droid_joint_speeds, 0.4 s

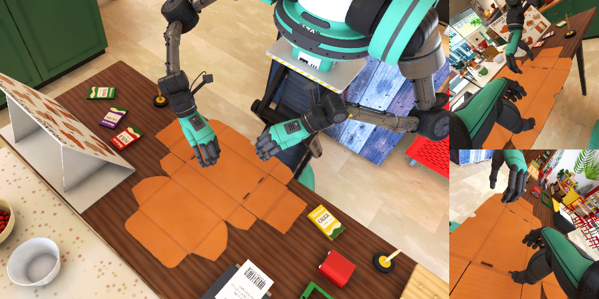R joints 48 41 -57 97 83 -64 -41, 451 -73 945, -1 2 -100, 16 99 2, 67, tips 15 6 124, 21 88 126, 4 88 125, -13 88 121, -28 90 109. L joints -10 39 -23 141 28 -63 12, 323 73 958, 8 -17 -98, -81 57 -16, 52, tips 15 -13 124, 21 -80 125, 4 -80 125, -13 -81 122, -28 -82 109. Torso joints 360. Base. Camera 913 310 1750, -50 -34 -80, -63 78 6

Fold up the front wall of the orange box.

[0.03, -0.27, -0.12, -0.36, -0.02, -0.07, -0.34, 0.29, 0.000, 0.000, 0.000, 0.000, 0.000, 0.000, 0.000, 0.000, 0.000, 0.000, 0.000, 0.000, 0.000, 0.000, 0.000, -0.73, -0.25, -0.10, -0.14, -0.91, 1.11, -0.12, 0.46, 0.000, 0.000, 0.000, 0.000, 0.000, 0.000, 0.000, 0.000, 0.000, 0.000, 0.000, 0.000, 0.000, 0.000, 0.000, 0.000, 0.000, 0.000, 0.000]
